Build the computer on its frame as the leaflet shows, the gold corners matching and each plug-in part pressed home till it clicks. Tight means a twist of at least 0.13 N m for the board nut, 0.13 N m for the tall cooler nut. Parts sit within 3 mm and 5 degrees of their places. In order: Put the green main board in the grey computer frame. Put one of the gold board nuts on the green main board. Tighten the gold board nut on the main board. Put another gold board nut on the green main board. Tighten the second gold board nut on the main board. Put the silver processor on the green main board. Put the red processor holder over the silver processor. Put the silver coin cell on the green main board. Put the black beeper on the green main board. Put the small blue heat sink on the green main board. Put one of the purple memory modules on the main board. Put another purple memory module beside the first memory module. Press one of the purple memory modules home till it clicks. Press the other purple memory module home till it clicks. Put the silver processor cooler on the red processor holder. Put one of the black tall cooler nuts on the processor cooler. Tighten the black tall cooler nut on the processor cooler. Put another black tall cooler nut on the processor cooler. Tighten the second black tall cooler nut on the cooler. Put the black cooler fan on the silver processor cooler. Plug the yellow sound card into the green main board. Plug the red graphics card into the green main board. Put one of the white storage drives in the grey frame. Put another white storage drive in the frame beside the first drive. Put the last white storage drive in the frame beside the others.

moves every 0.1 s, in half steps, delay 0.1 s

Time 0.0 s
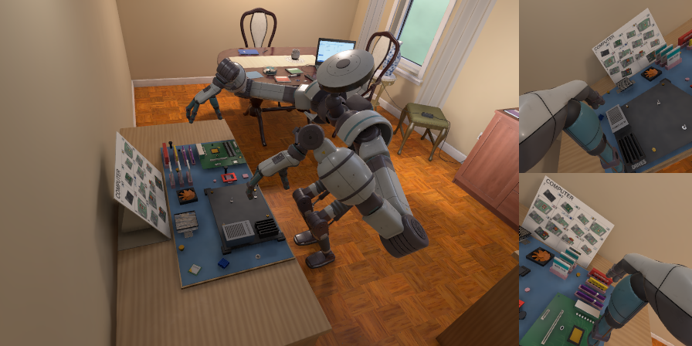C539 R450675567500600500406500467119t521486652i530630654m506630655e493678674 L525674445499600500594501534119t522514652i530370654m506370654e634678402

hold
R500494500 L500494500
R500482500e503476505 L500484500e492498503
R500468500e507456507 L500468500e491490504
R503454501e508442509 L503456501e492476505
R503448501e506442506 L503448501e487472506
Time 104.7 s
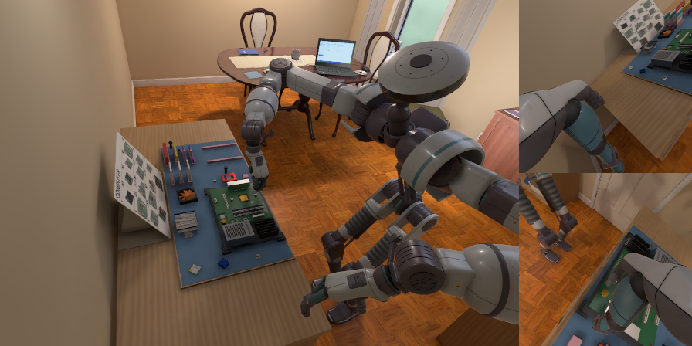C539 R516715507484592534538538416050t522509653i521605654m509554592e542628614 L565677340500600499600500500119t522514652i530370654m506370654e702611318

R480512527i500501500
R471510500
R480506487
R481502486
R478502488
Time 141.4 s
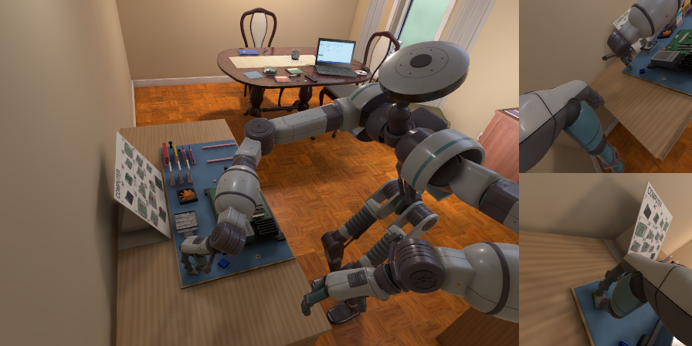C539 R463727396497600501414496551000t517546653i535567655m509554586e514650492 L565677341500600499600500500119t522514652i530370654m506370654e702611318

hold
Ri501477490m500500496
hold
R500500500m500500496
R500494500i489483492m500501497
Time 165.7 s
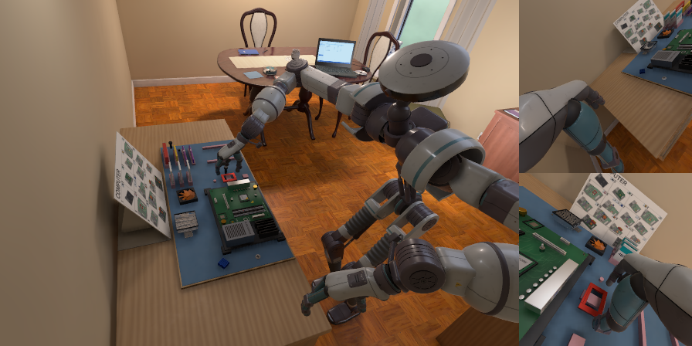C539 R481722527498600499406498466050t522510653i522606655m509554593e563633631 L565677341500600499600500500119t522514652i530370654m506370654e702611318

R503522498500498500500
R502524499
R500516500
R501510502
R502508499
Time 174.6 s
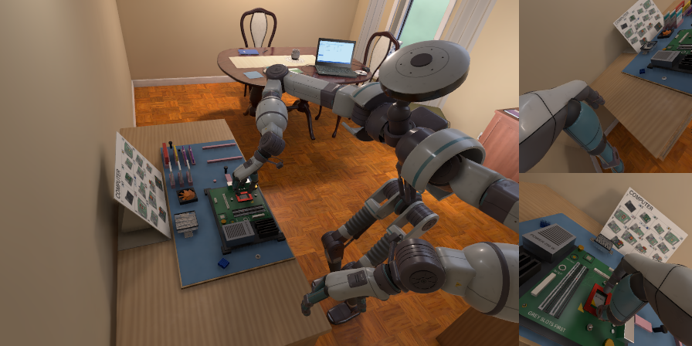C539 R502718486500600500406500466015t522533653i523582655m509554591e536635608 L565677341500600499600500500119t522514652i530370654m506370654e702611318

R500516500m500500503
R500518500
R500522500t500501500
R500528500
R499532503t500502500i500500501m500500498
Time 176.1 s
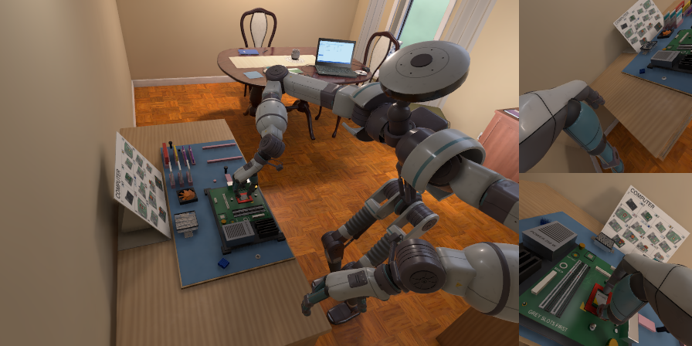C539 R502720486500600500406500466012t521535653i523581655m509554589e535636607 L565677341500600499600500500119t522514652i530370654m506370654e702611318

R501452502t500498500i500502500m500500503
R501464502t500498500
hold
Rm500500502
hold
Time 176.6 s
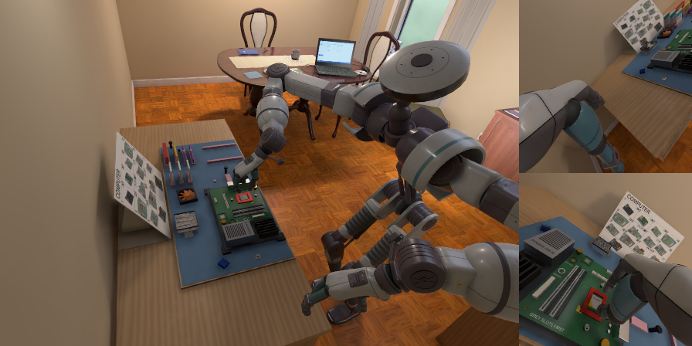C539 R502713486500600500406500466014t521534653i523582655m509554592e536634609 L565676341500600499600500500119t522514652i530370654m506370654e702611318

hold
hold
Rt500498501i499502501
Rt500489502i499509501
Rt500476502i498526502
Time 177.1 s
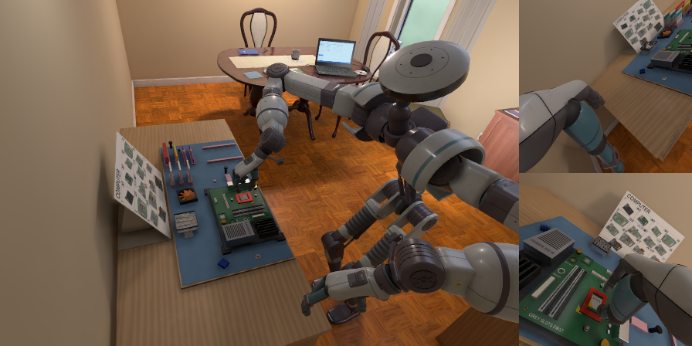C539 R502713486500600500406500466016t521532654i523584655m509554593e536634609 L565676341500600499600500500119t522514652i530370654m506370654e702611318

Rt500463500i498534500
Rt501465497i500527499
Rt501476496i501518497
Ri501513497
Rt500495499
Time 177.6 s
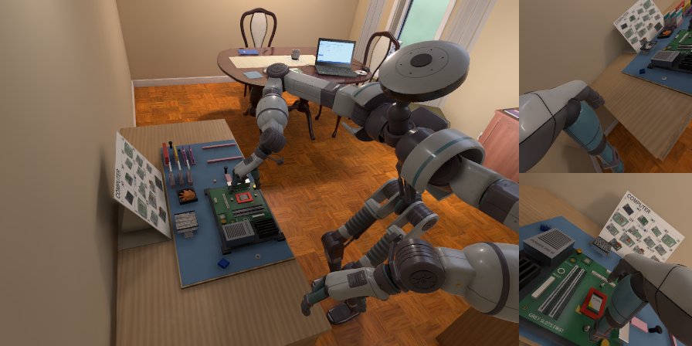C539 R502713486500600500406500466079t522489652i522623655m509554593e536634609 L565676341500600499600500500119t522514652i530370654m506370654e702611318

hold
R501500497t500508501i500497501e496494493
R503496486499500498500t500512501i500494501e490494488
R506492472497502499500t500512501i500491501e480494477
R511492450496504498500t500509500i500490500
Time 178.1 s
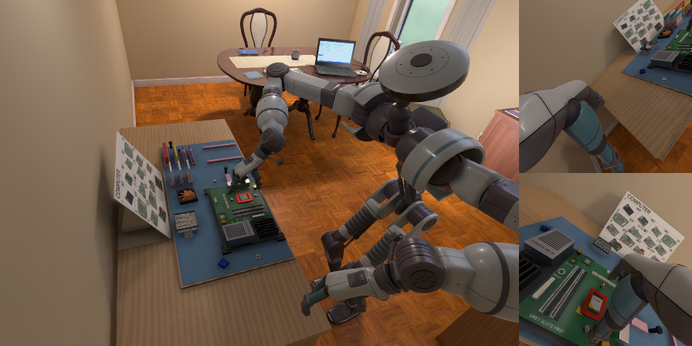C539 R503713484500600500406500466072t522496653i522622655m509554593e534633606 L565676341500600499600500500119t522514652i530370654m506370654e702611318

R513488435494504499500t500509500i500490500
R514486426494504499500t500510500i500490500
R517484427494504499500t500510499i500490499e455498434
R517484427493504497500t500510494i500489493e458498434
R517482427493504497500t501511486i501489487e460498431
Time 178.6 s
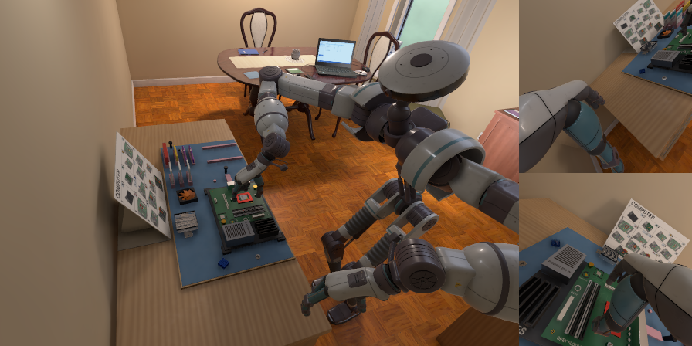C539 R506709467501600495405500470049t522511653i522605654m509554593e523633591 L565676341500600499600500500119t522514652i530370654m506370654e702611318

R517484427494506499500t502511483i502490484e461504428
R514484426494506499500i503492487e463500428
R515488428494504499500t501506493i502491493e467502431
R515490428493504500500t500507497i501491498e471504429
R517496427493504500500t500510499i500495500e472510427
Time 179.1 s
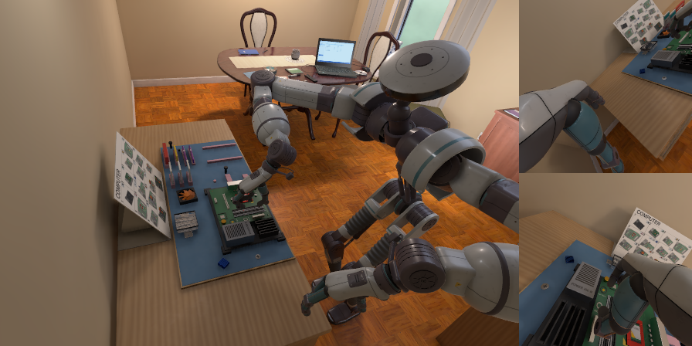C539 R511705448503599490403500474026t524525634i525588635m509554593e514634572 L565677341500600499600500500119t522514652i530370654m506370654e702611318

R516502425493506497500t500508499i501495500e474514424
R517512427493506497500i500496500e478520426
R515522428493504500500t500500499e482526428
R515536428493504500500t501500500i500498500e486534426
R515548431494504499500t500501500e488540427
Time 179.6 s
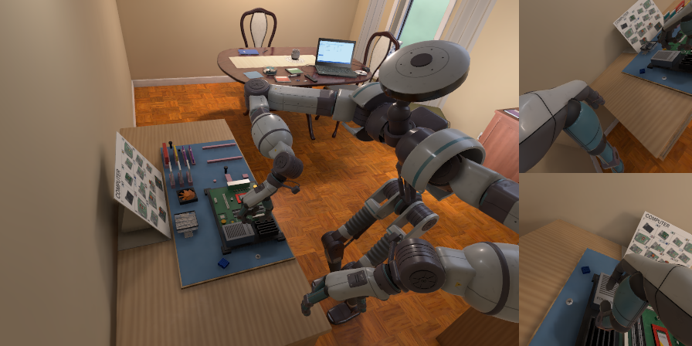C539 R515708429504599484402500479014t524533633i526581635m509554593e509639552 L565677341500600499600500500119t522514652i530370654m506370654e702611318

R515558435494504499500t500499500i500498499e494548432
R513566446496504500500t500499500i500500499e498550442
R508566464496502500500t500501500i500501500e502548463
R504562481e505542478
R502546492t500502500i500500501e505530492
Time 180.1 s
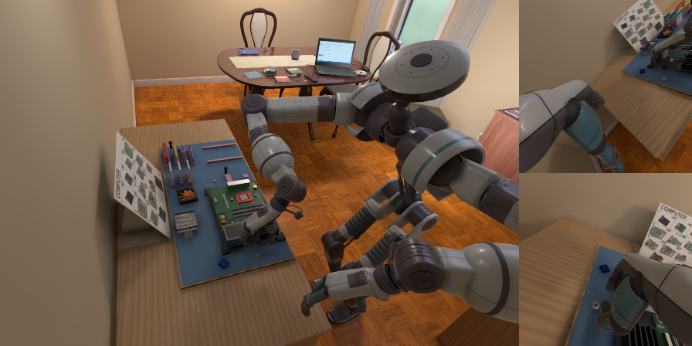C539 R518724415504598481402500482013t524534633i526581635m509554593e509651539 L565677341500600499600500500119t522514652i530370654m506370654e702611318

R502530499e503518498
R501514502498502501500e501508502
hold
hold
hold
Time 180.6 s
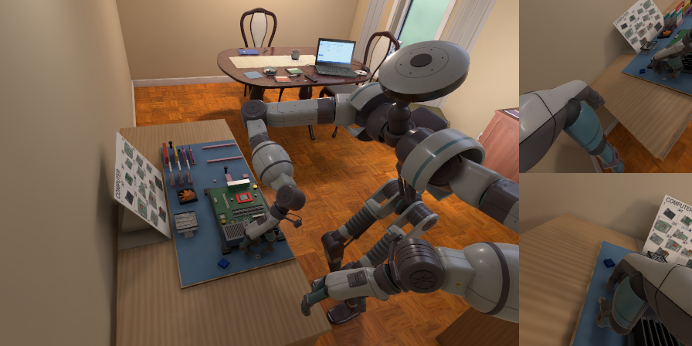C539 R519729414503598479402500482012t524535633i526581636m509554593e509653539 L565677341500600499600500500119t522514652i530370654m506370654e702611318

R500510500
R500520500
R502524499
R500516500
R500510500
